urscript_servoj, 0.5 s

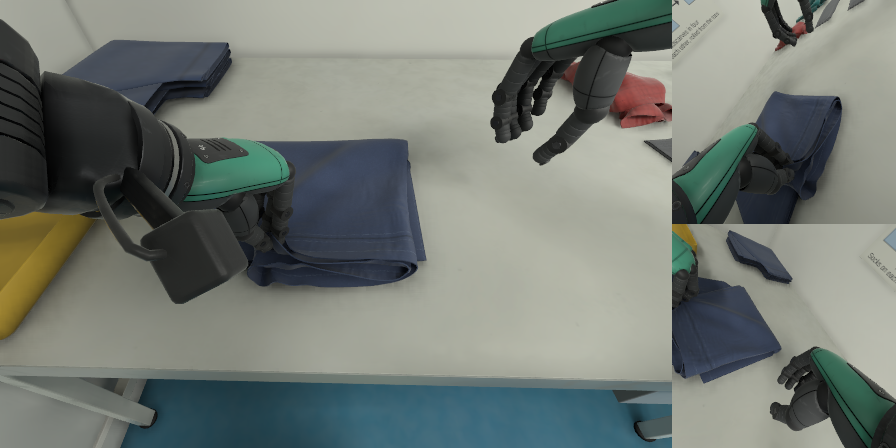R joints 142 71 -95 122 96 -70 24, 525 -189 901, -1 0 -100, 87 50 0, 26, tips 14 26 125, 20 67 125, 4 67 126, -13 68 121, -28 70 109. L joints 106 58 -69 141 67 -76 48, 458 69 829, 9 0 -100, -81 58 -7, 0, tips 15 -40 125, 21 -51 126, 4 -50 125, -12 -47 122, -28 -49 109. Torso joints 67. Base. Head 0 26. Camera 262 0 1073, 66 0 -75, 0 -100 0
servoj([2.4700, 1.2470, -1.6536, 2.1281, 1.6707, -1.2189, 0.4127]) # right
rq_move(185) # right
set_thumb([0.014, 0.026, 0.125]) # right
set_index([0.020, 0.067, 0.125]) # right
set_middle([0.004, 0.067, 0.126]) # right
set_ring([-0.013, 0.068, 0.121]) # right
set_little([-0.028, 0.070, 0.109]) # right
servoj([1.8490, 1.0168, -1.2006, 2.4661, 1.1725, -1.3297, 0.8291]) # left
rq_move(255) # left
set_thumb([0.015, -0.040, 0.125]) # left
set_index([0.021, -0.051, 0.126]) # left
set_middle([0.004, -0.050, 0.125]) # left
set_ring([-0.012, -0.047, 0.122]) # left
set_little([-0.028, -0.049, 0.109]) # left
set_torso([0.067])
set_base([0.000, 0.000, 0.0000])
set_head([0.0011, 0.4491])

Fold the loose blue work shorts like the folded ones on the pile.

rq_move(184) # right
set_index([0.020, 0.068, 0.126]) # right
set_middle([0.004, 0.068, 0.126]) # right
set_little([-0.028, 0.070, 0.110]) # right
servoj([1.8495, 1.0168, -1.2004, 2.4662, 1.1734, -1.3305, 0.8292]) # left
rq_move(177) # left
set_thumb([0.015, -0.025, 0.124]) # left
set_index([0.021, -0.069, 0.125]) # left
set_middle([0.004, -0.068, 0.125]) # left
set_ring([-0.013, -0.067, 0.122]) # left
set_little([-0.028, -0.067, 0.109]) # left
set_base([0.000, 0.000, -0.0001])
